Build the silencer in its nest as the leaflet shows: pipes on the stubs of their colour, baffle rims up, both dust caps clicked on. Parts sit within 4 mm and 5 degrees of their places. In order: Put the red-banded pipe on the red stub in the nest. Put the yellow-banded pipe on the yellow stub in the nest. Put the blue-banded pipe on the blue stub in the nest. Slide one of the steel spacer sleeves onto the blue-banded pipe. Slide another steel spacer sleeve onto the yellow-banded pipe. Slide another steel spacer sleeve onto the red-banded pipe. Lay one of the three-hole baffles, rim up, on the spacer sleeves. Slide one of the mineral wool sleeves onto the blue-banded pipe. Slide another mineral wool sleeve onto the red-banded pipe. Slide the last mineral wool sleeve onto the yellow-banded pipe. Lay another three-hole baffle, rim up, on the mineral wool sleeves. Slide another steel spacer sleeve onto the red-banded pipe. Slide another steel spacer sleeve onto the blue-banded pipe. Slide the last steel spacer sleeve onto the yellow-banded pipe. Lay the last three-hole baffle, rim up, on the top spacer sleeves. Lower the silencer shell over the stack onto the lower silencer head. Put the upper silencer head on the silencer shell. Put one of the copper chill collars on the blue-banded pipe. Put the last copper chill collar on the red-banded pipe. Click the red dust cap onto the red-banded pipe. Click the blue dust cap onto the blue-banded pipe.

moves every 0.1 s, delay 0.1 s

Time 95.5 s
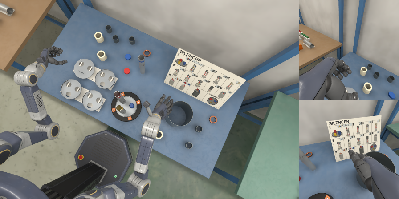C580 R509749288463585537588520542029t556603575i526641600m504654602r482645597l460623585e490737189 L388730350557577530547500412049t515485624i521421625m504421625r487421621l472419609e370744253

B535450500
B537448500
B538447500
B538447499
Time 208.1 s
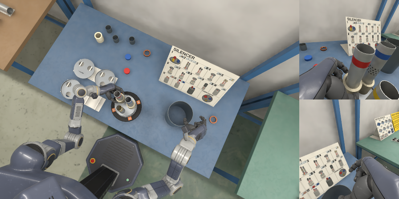C580 R555730267491577564599500514045t515506625i515587626m506543574r490540566l479539559e529755185 L455778304557569456439500421033t515487624i515424625m506455563r490457556l478458551e389775239

L500518499
L499512499
L499505500
L499501500
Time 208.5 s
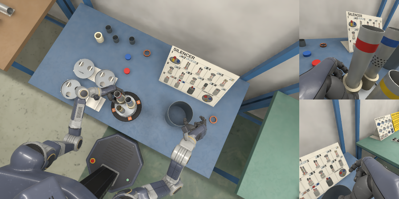C580 R555730267491577564599500514045t515506625i515587626m506543574r490540566l479539559e529755185 L455786304557569456439500421033t515487624i515424625m506455563r490457556l478458551e388776236

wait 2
Lt500492499i500507499
Lt499500500i499500500
Lt500501500i500499500
Lt500503500i500497500
Lt500503500i500497500
Lt500507500i500491500m500501503r500501502l500501501
Lt500505500m500501506r500503503l501503503
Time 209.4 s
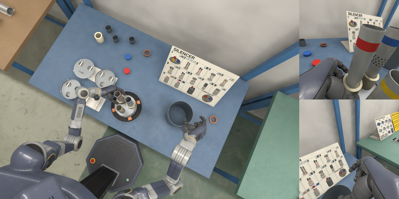C580 R555730268491577564599500514045t515506625i515587626m506543574r490540566l479539559e529755185 L455786304557570457439500420038t515491624i515420625m506455563r490457556l478458551e388776236

Lt500503500r500502506l500501504
Lm500500506r500501504l500501503
Lm500500505l500501506
Lm500501505r500500502
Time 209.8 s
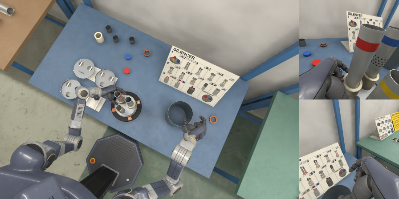C580 R555730267491577564599500514045t515506625i515587626m506543574r490540566l479539559e529755185 L455786304557570457439500420046t515495624i515413625m506456570r490459561l478460555e388776236

hold
Lr500500502
Lr500500502
Lr500500502
L495496503t500503500i500496500r500500502
L486491509
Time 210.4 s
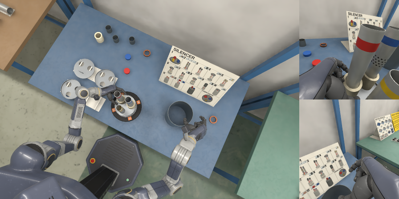C580 R555730267491577564599500514045t515506625i515587626m506543574r490540566l479539559e529755185 L455786304557570457439500420045t515495624i515413625m506457574r490460564l478461559e388776236

L479484514
L475477517
L475472519500498500500i500499500
L478469521499495500500
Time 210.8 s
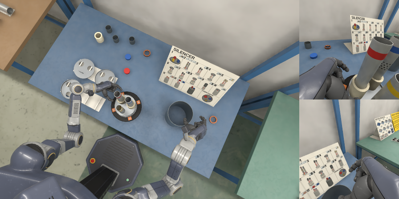C580 R555730267491577564599500514045t515506625i515587626m506543574r490540566l479539559e529755185 L447779310557570457440500420050t515498624i515409625m506457574r490460566l478461559e389775242

L479478523500491500500
L478494526500486500500
L479505528500484500500
L479509529500484500500
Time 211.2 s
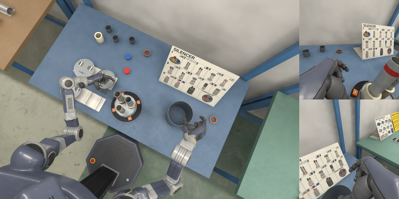C580 R555730268491577564599500514045t515506625i515587626m506543574r490540566l479539559e529755185 L437771321563569465451500413050t515498624i515408625m506457574r490460566l478461559e389773249

L479510529500483500500
L479510529500483500500
L480510528500484500500
L481508526501485500500
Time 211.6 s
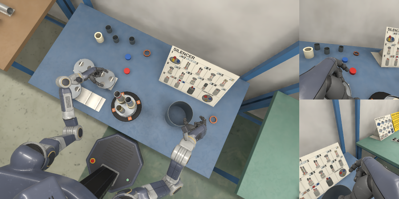C580 R555730268491577564599500514045t515506625i515587626m506543574r490540566l479539559e529755185 L429775335570569481475499403050t515498624i515408625m506457574r490460566l478461559e389773249

L484507521501487500500
L489505515500490501500
L493502509500494500500
L497501503
